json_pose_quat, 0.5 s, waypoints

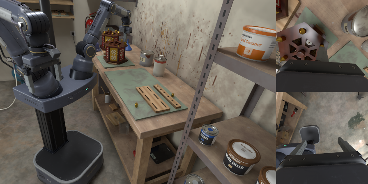R 329 -333 1186, 0 0 -100, 0 -100 0, 110. L 71 713 1101, 0 2 -100, 100 -3 0, 0. Base. Camera 897 -729 1546, -35 79 -51, 89 45 10
{"right": {"position": [0.329, -0.333, 1.186], "rotation": [0.001, -1.000, 0.001, 0.001], "gripper": 0.110}, "left": {"position": [0.071, 0.713, 1.101], "rotation": [0.006, -0.716, -0.698, -0.008], "gripper": 0.000}, "base": [0.000, 0.000, 0.000]}

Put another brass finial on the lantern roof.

{"right": {"position": [0.330, -0.329, 1.187], "rotation": [0.000, -1.000, 0.001, 0.000]}, "left": {"position": [0.095, 0.700, 1.125], "rotation": [0.000, -0.725, -0.689, -0.005]}}
